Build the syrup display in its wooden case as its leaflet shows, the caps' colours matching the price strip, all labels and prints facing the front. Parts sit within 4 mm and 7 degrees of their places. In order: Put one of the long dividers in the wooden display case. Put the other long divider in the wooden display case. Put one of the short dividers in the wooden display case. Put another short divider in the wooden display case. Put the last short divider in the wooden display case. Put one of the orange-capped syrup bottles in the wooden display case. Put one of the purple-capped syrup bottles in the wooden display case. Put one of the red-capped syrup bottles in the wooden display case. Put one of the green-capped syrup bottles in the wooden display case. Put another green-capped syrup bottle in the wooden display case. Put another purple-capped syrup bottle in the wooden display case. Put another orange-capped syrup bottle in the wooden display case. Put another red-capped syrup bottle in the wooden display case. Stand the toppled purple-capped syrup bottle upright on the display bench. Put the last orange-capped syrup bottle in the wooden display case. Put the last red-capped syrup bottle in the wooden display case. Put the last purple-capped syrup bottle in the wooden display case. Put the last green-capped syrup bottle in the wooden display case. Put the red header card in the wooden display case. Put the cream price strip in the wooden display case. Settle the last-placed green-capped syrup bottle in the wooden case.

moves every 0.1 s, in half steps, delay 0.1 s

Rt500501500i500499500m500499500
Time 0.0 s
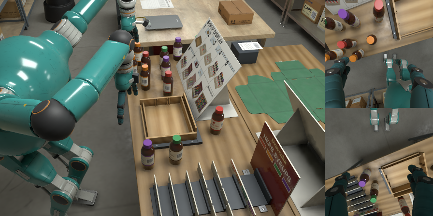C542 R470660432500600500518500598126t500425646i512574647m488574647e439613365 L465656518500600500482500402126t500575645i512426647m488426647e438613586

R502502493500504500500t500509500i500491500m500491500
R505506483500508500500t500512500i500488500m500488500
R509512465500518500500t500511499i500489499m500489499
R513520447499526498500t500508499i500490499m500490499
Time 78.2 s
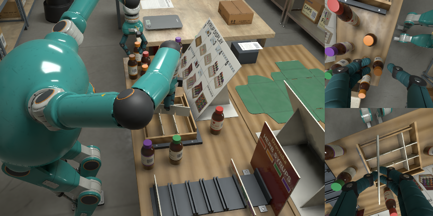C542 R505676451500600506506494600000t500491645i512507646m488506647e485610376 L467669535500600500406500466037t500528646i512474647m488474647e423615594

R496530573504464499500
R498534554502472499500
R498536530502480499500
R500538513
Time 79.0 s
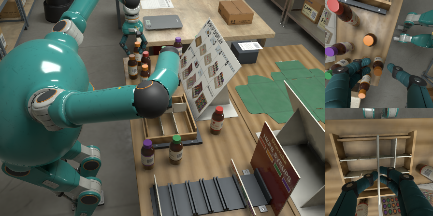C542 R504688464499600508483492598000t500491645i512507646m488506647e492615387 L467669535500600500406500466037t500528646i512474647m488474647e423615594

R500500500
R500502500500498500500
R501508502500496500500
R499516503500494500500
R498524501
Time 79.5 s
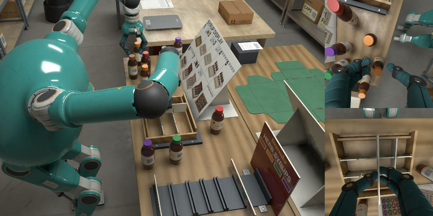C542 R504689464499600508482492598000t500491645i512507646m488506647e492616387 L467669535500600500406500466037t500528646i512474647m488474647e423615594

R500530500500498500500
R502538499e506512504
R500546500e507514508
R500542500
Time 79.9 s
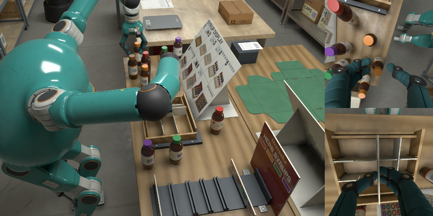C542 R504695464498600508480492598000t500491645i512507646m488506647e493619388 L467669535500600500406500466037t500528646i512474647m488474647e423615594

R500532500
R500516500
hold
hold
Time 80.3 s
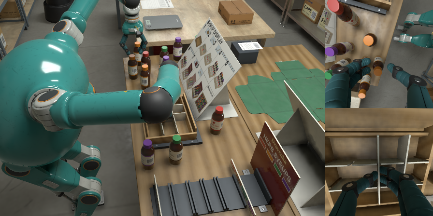C542 R504702464498600508480492598000t500491645i512507646m488506647e495621389 L467669535500600500406500466037t500528646i512474647m488474647e423615594

Rt500506497i500496498m500495498
R500498500t500501500i500499500m500499500
Rt500498500i500502500m500502500
R500496500t500497500i500503500m500503500
R500482500t500497500i500504500m500504500
R500464500t500495500i500506500m500507500
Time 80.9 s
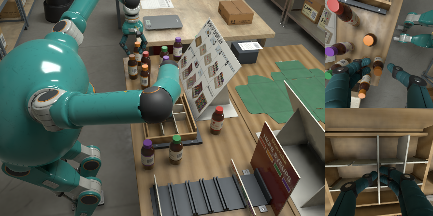C542 R504700464498600508480492598005t500488645i512510646m488509647e494621388 L467669535500600500406500466037t500528646i512474647m488474647e423615594

R502450499
R501446496500504500500
R498456477498516501500e482470479
R497470455498526501500
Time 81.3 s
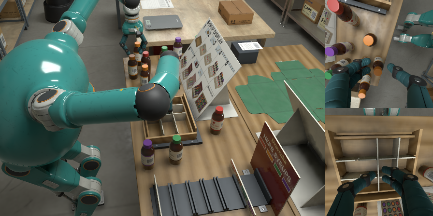C542 R504691463499600508482492598013t500484645i512515647m488515647e493618387 L467669535500600500406500466037t500528646i512474647m488474647e423615594

R494474436498532501500
R493474426498536501500
R493474422498538501500
R493474422498538501500
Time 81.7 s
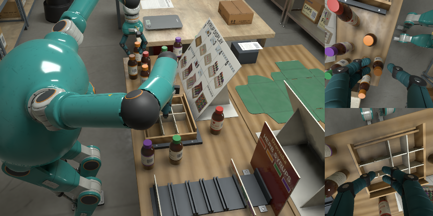C542 R503685449500600507507493599014t500484645i512515647m488515647e486613375 L467669535500600500406500466037t500528646i512474647m488474647e423615594

R493474422498538501500
R493474422498538501500e448496438
R494472424498536501500e447498440
R494472424498538501500e448506444
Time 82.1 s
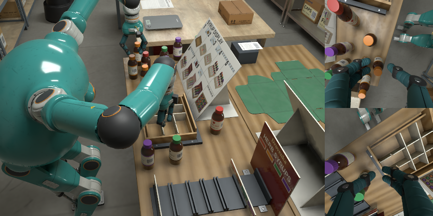C542 R502679432502600506535494593014t500484645i512515647m488515647e476613360 L467669535500600500406500466037t500528646i512474647m488474647e423615594

R493478422498538501500e446512445
R493488422498538501500e445518447
R496500423500538500500e445520452
R494514424500538500500e445528454
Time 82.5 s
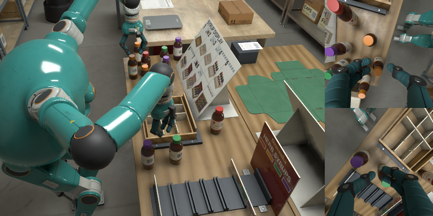C542 R500675415504600505560494580014t500484645i512515647m488515647e464615348 L467669535500600500406500466037t500528646i512474647m488474647e423615594

R494524424500538500500
R494530424499538498500
R495532425499536498500
R493534426500536500500
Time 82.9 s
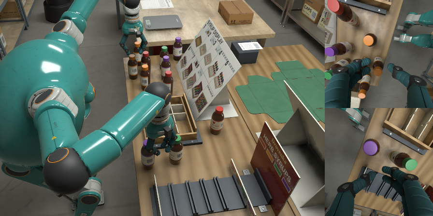C542 R499681396506600504582493557014t500484645i512515647m488515647e448624336 L467669535500600500406500466037t500528646i512474647m488474647e423615594

R494534424500538500500
R494532424500538500500
R495530425499538498500
R495530432499534498500
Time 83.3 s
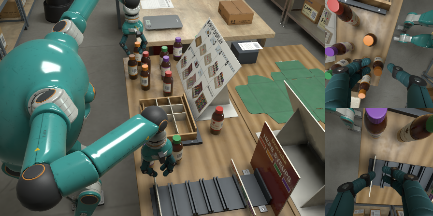C542 R497688380507600502595493531014t500484645i512515647m488515647e436629331 L467669535500600500406500466037t500528646i512474647m488474647e423615594

R496524446500526500500
R498514465500518500500e476514493
R498506484
R501502496499502498500
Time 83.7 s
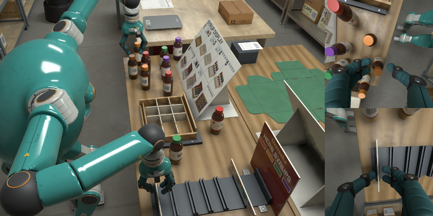C542 R497692372508600502598492518014t500484645i512515647m488515647e430631330 L467669535500600500406500466037t500528646i512474647m488474647e423615594

hold
hold
R501520502
R501538502
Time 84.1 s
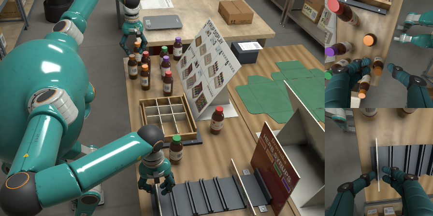C542 R497694372508600501598492518014t500484645i512515647m488515647e430632330 L467669535500600500406500466037t500528646i512474647m488474647e423615594

R498542501
R500534500500502500500t500504500i500496500m500495500
R500524500i500495500m500494500
R500514500t500505500i500495500m500494499
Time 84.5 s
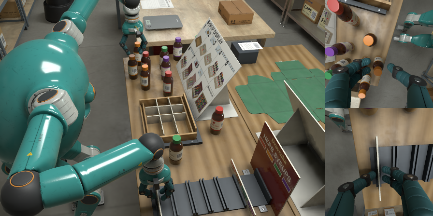C542 R497701372508600501598492517010t500486645i512513647m488513647e431631330 L467669535500600500406500466037t500528646i512474647m488474647e423615594

R500506500t500505500i500495500m500494499
R500502500t500505500i500495500m500494500
Rt500505500i500495500
Rt500502499i500498499m500498499
